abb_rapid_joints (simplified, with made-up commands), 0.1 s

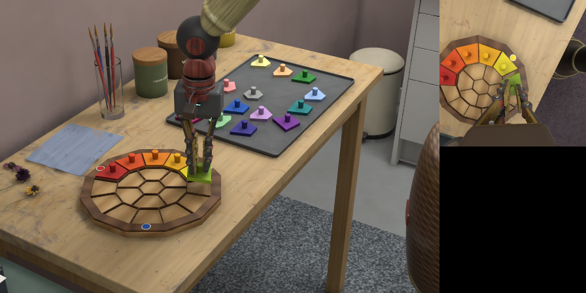R joints -6 24 30 84 0 41 93, 637 69 932, 1 0 -100, -100 -6 -1, 12. Torso joints 263. Base. Camera 339 1233 1721, 18 -83 -53, -98 -21 0
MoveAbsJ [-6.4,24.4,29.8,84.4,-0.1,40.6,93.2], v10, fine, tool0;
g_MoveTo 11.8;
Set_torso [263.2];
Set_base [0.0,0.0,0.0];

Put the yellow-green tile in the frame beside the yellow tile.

MoveAbsJ [-6.4,24.6,30.0,84.3,-0.1,40.4,93.5], v10, fine, tool0;
g_MoveTo 0.0;
